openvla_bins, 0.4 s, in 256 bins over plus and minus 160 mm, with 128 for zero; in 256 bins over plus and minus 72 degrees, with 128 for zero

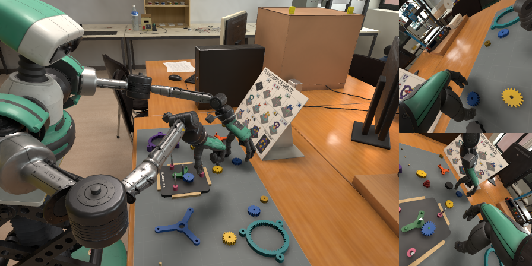R 27 105 891, 0 88 47, 74 -32 59, 61, tips 15 9 125, 24 84 126, 7 85 126, -10 39 63, -21 39 58. L 151 83 1076, -1 87 48, -87 -25 43, 60, tips 15 -9 124, 24 -85 125, 6 -85 126, -10 -41 66, -22 -39 60. Base. Camera 1377, 2 -87 -49

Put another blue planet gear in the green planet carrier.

186 160 103 129 121 125 159 128 128 128 128 128 128 128 127 128 128 129 128 128 128 128 128 128 128 128 128 128 161 128 128 128 128 128 128 128 128 128 128 128 128 128 128 128 128 128 128
